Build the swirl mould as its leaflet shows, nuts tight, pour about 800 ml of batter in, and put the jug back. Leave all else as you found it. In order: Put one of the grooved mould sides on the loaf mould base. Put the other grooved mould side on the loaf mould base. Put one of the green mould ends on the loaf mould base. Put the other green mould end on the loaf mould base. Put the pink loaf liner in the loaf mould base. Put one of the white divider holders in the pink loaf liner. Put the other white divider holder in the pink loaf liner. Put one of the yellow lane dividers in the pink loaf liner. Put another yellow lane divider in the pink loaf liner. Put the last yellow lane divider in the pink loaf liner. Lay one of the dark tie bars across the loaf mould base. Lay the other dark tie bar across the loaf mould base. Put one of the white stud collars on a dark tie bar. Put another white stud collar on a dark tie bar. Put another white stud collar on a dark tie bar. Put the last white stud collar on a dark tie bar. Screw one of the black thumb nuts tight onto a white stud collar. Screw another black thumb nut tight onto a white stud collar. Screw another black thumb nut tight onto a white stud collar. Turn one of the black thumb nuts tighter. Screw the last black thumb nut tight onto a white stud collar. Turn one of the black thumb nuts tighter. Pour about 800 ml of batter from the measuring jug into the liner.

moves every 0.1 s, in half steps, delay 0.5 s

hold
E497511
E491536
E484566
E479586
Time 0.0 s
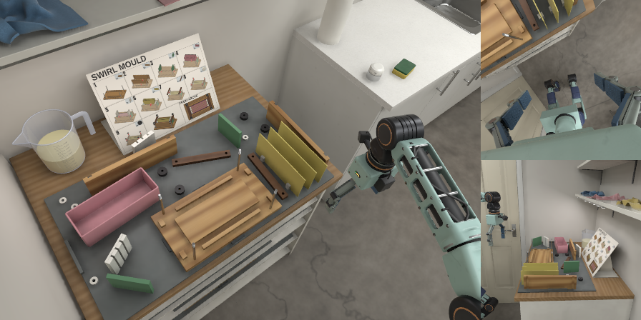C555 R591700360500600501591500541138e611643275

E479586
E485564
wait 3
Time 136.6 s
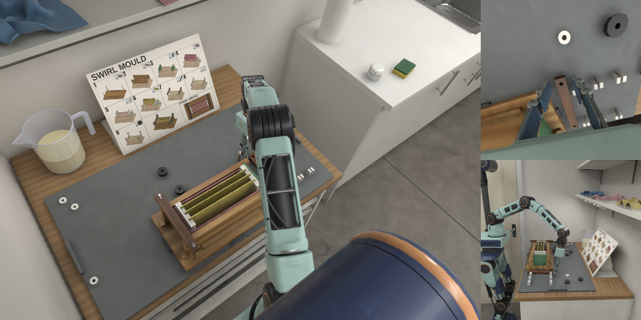C555 R533755435509599486583500555048e527642369

R500500500500500500460
R500500500500500500465
hold
hold
hold
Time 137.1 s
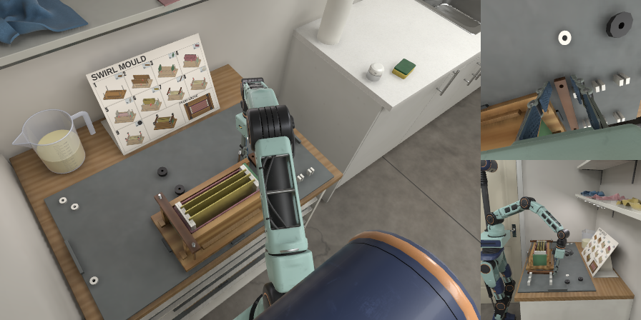C555 R533756435509599486583500555045e527642369

hold
R500482500
R500462500
R500432500
R498412499
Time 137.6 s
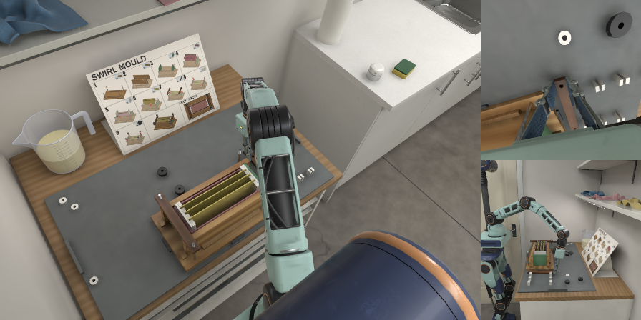C555 R533756435509599486583500555025e527642369

R496400495
R491398488
R477402473498498499500
R465414457498496499500
R453424443498494499500
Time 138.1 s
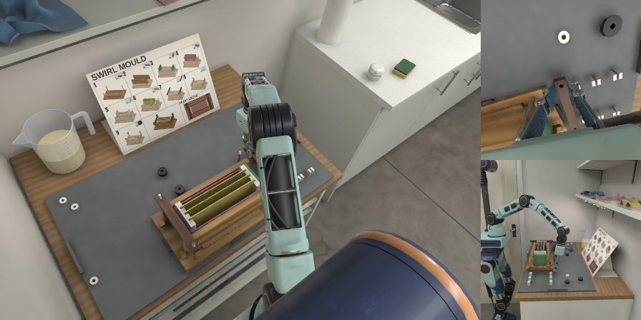C555 R533748435509599487583500555025e528638367

R451440439498494499500
R460476450
R472510467497498500500
R486530485
R495530496
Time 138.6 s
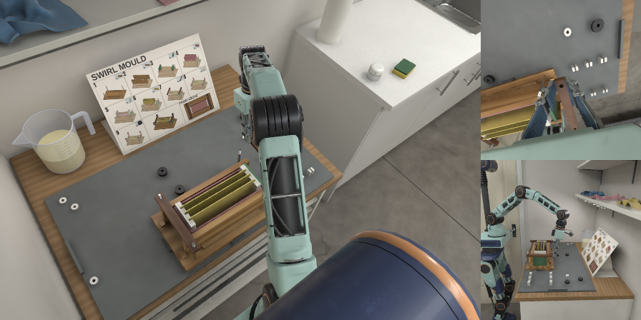C555 R528722430509599487583499556025e526622356

R498520499
hold
hold
hold
R500504500500498500500
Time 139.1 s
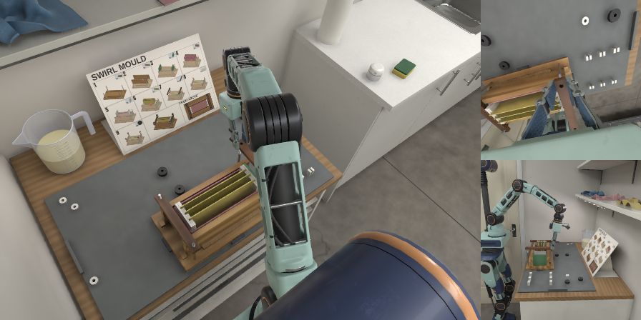C555 R519717419510599487581500559025e523614348

R499508502
R499512502
R499514502
R500520500
R501524498
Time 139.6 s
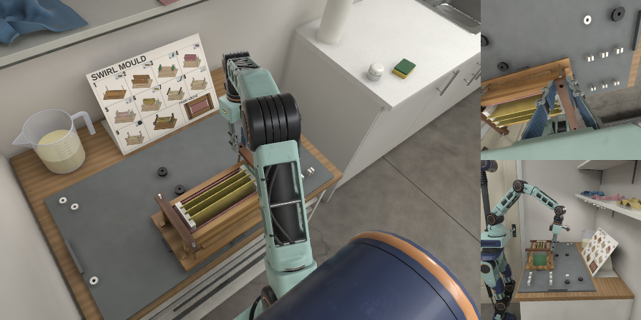C555 R519720419510599487581500559025e523615349

R500524500
R500520500
R500518500
R500514500
R500508500
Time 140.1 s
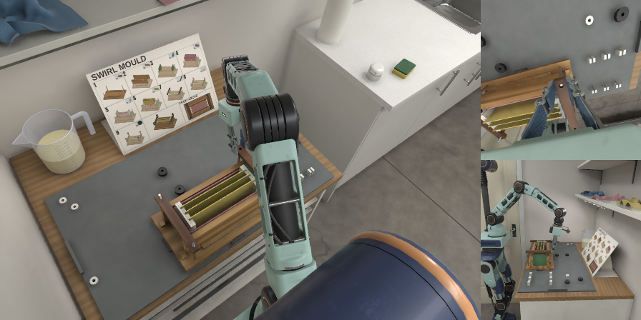C555 R519724419510599487580500560025e523616350

R500504500
hold
hold
R500504500501500498513
hold
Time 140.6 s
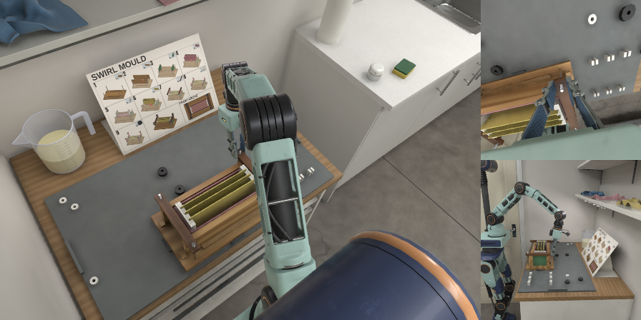C555 R519729419510599487580500560025e522618351

hold
hold
hold
hold
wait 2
R500482500
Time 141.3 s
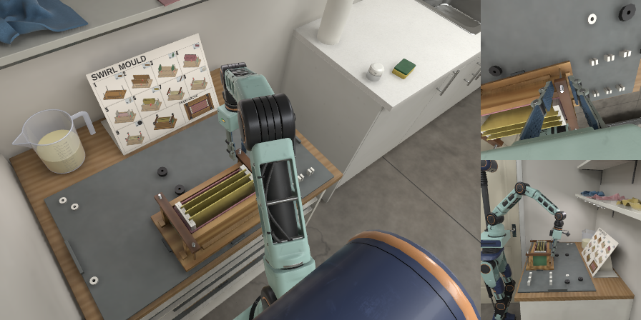C555 R519729419511599487580499560038e522618352

R500462500
R502440504502498501500
R503434510500498503506
R508460533502494504500
R511500558504488505500
R516536576505484506500
R517554585507484508500
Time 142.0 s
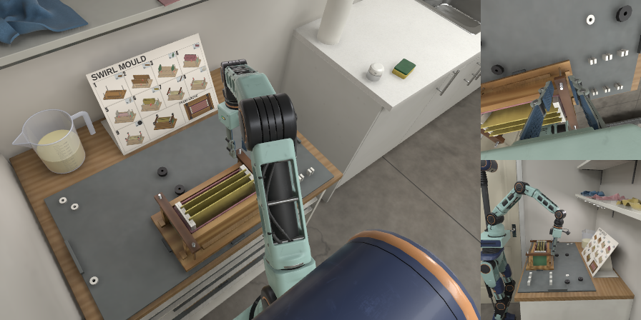C555 R519725419511599487580499560038e522617350

R518560586508484509500
R518562586510484507500
R517564585510484507500
R514566578510486507500
R512570561508488506500
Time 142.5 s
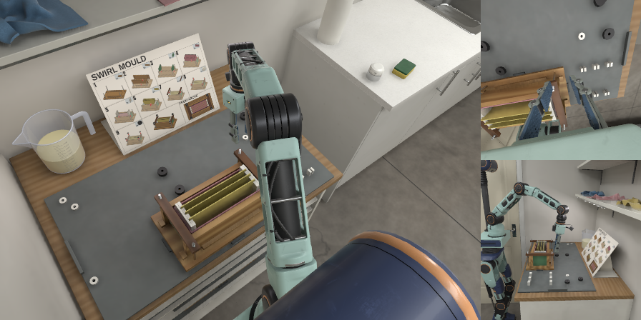C555 R521720430508599491575500566044e525620354

R507568540506492505500
R503554520
R502538507
R500520503
hold
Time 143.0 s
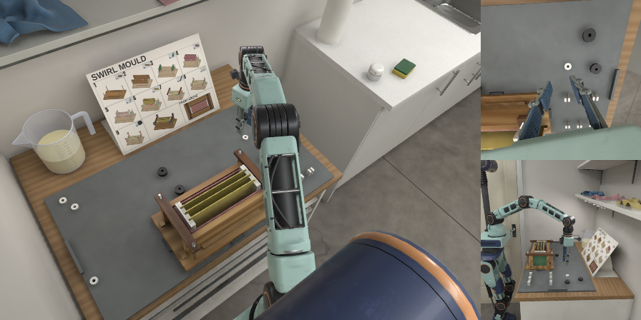C555 R526736452502600498565500576044e531643369

hold
hold
R502514497
R504530495502500501500
R502536497
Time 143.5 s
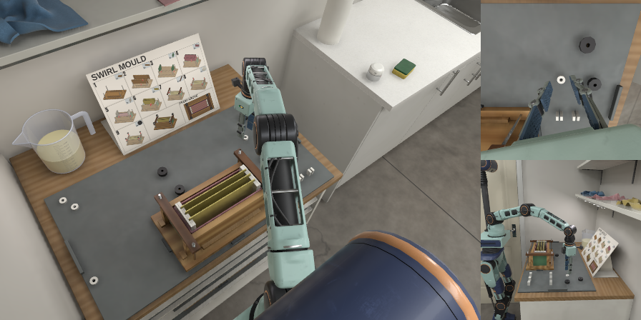C555 R527748458500600500562500578044e532653374

R501530498
R500518500
hold
hold
R500500500500500500460
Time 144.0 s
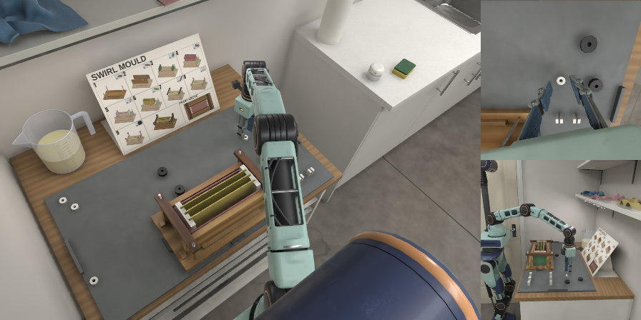C555 R528752457500600501562499578044e533653374

R500500500500500500460
R500500500500500500460
R500500500500500500462
hold
hold
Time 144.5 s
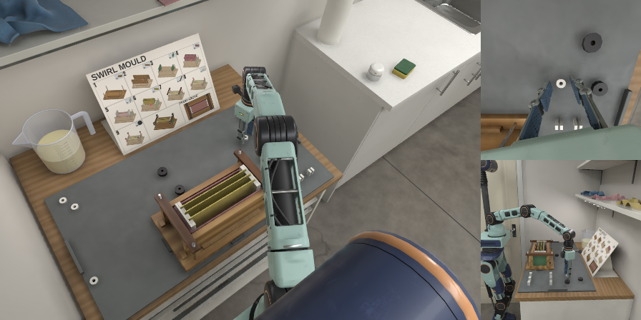C555 R528756457499600501562499578044e533655374

hold
hold
hold
hold
R500482500
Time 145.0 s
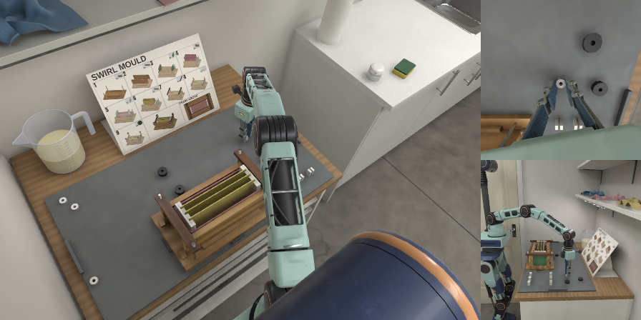C555 R528756457499600501562499578021e533655374

R500462497
R498438483
R495424466
R489418447
R489422432
R487426423
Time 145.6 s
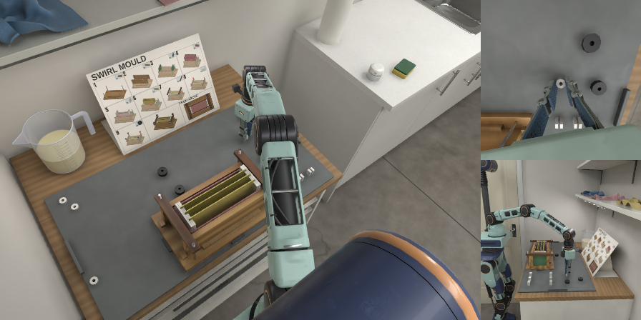C555 R528753457499600501562499578020e533654374

R488426422
R486428422
R486430422
R487434423
R487444428497502500500
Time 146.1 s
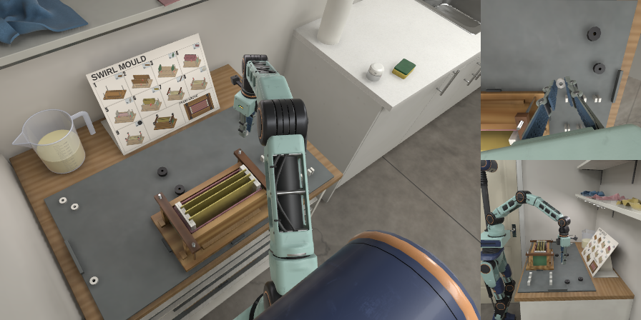C555 R525733445499600503562498579020e532632364

R489482447
R495520469
R497538488
R498532496
R498518499
